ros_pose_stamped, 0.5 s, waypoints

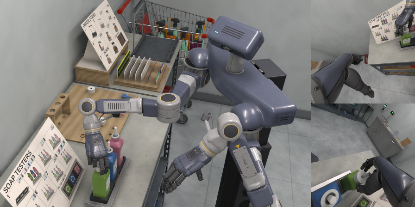R 547 26 183, 0 0 -100, -9 100 0, 49, tips 15 15 124, 24 79 125, 6 79 126, -10 40 66, -22 39 59. L 349 351 380, 0 0 -100, -100 0 0, 96, tips 15 12 123, 21 -106 124, 4 -106 125, -13 -107 122, -28 -104 102. Base. Camera 745 1159 1286, -27 -77 -57, -95 29 6
right_pose: {position: {x: 0.5465, y: 0.0257, z: 0.1832}, orientation: {x: -0.043, y: 0.999, z: -0.001, w: 0.000}}
right_gripper: {position: 0.0492}
right_thumb: {thumb_x: 0.0149, thumb_y: 0.0147, thumb_z: 0.1242}
right_index: {index_x: 0.0238, index_y: 0.0787, index_z: 0.1255}
right_middle: {middle_x: 0.0061, middle_y: 0.0792, middle_z: 0.1255}
right_ring: {ring_x: -0.0098, ring_y: 0.0399, ring_z: 0.0660}
right_little: {little_x: -0.0215, little_y: 0.0395, little_z: 0.0592}
left_pose: {position: {x: 0.3489, y: 0.3511, z: 0.3802}, orientation: {x: 0.707, y: -0.707, z: 0.000, w: 0.002}}
left_gripper: {position: 0.0960}
left_thumb: {thumb_x: 0.0150, thumb_y: 0.0120, thumb_z: 0.1231}
left_index: {index_x: 0.0211, index_y: -0.1057, index_z: 0.1242}
left_middle: {middle_x: 0.0040, middle_y: -0.1062, middle_z: 0.1253}
left_ring: {ring_x: -0.0126, ring_y: -0.1069, ring_z: 0.1215}
left_little: {little_x: -0.0282, little_y: -0.1044, little_z: 0.1022}
base: {forward: 0.0000, left: 0.0000, turn_left: 0.000}

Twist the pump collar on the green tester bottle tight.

right_pose: {position: {x: 0.5450, y: 0.0246, z: 0.1832}, orientation: {x: -0.242, y: 0.970, z: 0.001, w: -0.002}}
right_gripper: {position: 0.0490}
right_thumb: {thumb_x: 0.0149, thumb_y: 0.0148, thumb_z: 0.1242}
right_index: {index_x: 0.0238, index_y: 0.0789, index_z: 0.1255}
right_middle: {middle_x: 0.0061, middle_y: 0.0793, middle_z: 0.1256}
right_ring: {ring_x: -0.0098, ring_y: 0.0399, ring_z: 0.0661}
right_little: {little_x: -0.0213, little_y: 0.0394, little_z: 0.0586}
left_pose: {position: {x: 0.3488, y: 0.3513, z: 0.3805}, orientation: {x: 0.707, y: -0.707, z: 0.000, w: 0.001}}
base: {forward: 0.0001, left: 0.0000, turn_left: 0.000}
